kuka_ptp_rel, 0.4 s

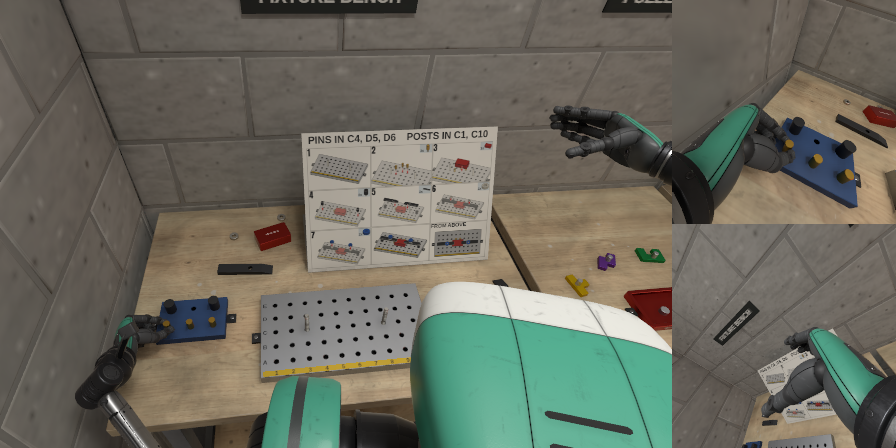R joints 64 59 -19 103 -79 54 -111, 522 -196 505, 12 98 -17, 99 -12 4, 96, tips 15 -12 123, 21 106 124, 4 106 125, -13 107 122, -28 104 102. L joints -8 16 58 103 62 -67 15, 369 558 37, 59 -49 -64, -64 -77 0, 4, tips 15 -32 125, 16 -58 126, 6 -44 74, -10 -40 66, -21 -39 59. Torso joints 301. Base. Camera -111 177 888, 70 1 -71, 5 -100 4

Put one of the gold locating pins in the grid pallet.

L: PTP_REL {A1 0.00, A2 1.66, A3 0.71, A4 2.77, A5 -0.40, A6 -2.38, A7 3.75}
L: GRIP(0.0)
L: SET_thumb({thumb_x 1.0, thumb_y -6.6, thumb_z -1.8})
L: SET_index({index_x 1.5, index_y 5.6, index_z -1.9})
L: SET_middle({middle_x 0.1, middle_y -0.2, middle_z -3.9})
L: SET_ring({ring_x 0.0, ring_y 0.0, ring_z -3.9})
L: SET_little({little_x 1.5, little_y 0.3, little_z -3.0})
